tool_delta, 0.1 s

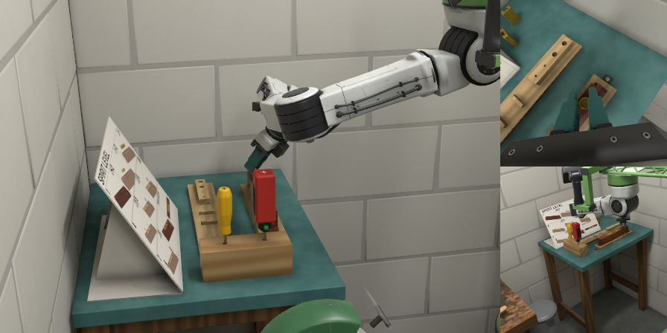R -8 651 1751, -49 81 33, 56 0 83, 18. Base. Camera 1549, -1 35 94, 100 3 0

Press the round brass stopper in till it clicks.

R498500503500500500488 B500500500
